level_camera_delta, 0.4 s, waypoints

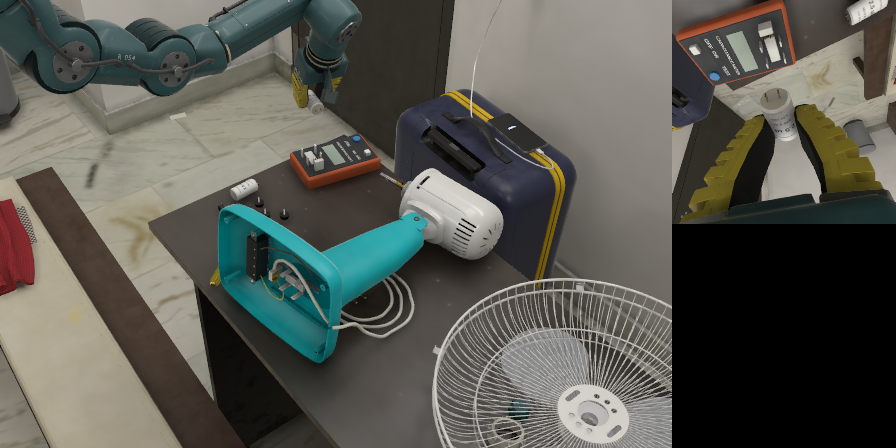R -46 832 1247, -19 90 39, -90 0 -43, 19. Base. Camera 1764, 0 68 74, 100 0 0

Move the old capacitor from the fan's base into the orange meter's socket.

R500576500500500500489 B500500500
